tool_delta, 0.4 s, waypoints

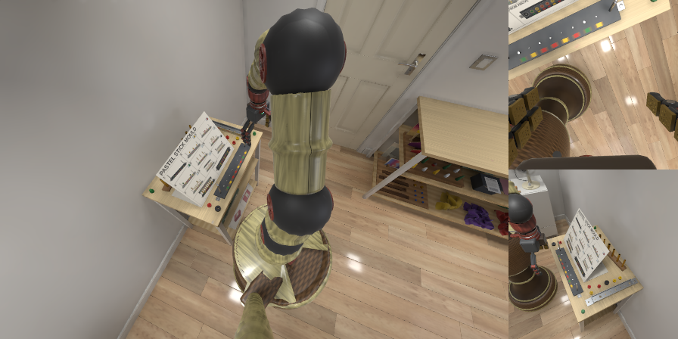R 16 666 582, 0 100 0, 67 0 75, 132. Base. Camera 1754, 0 86 51, 100 0 0

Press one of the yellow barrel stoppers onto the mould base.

R500502500500500500500 B522384567
